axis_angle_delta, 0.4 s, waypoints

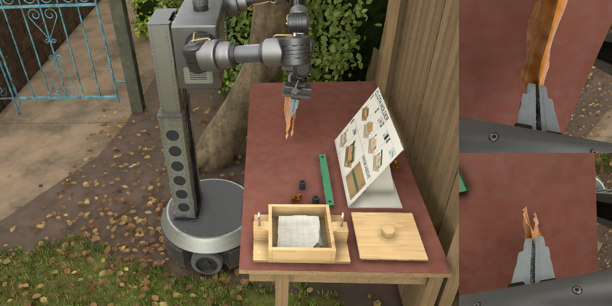R 425 -173 971, -15 0 -99, -99 -2 15, 2. L 421 63 971, -16 0 -99, -99 -2 16, 2. Base. Camera 359 -1811 1968, -10 80 -59, 99 9 -5

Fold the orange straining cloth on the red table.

right position: -1.2 -0.8 -0.2; rotation: -0.34 0.94 0.01 1.5; gripper: 0.5
left position: -1.1 -0.6 -0.2; rotation: -0.02 1.00 -0.01 1.1; gripper: 0.5
base: 0.0 0.0 0.0
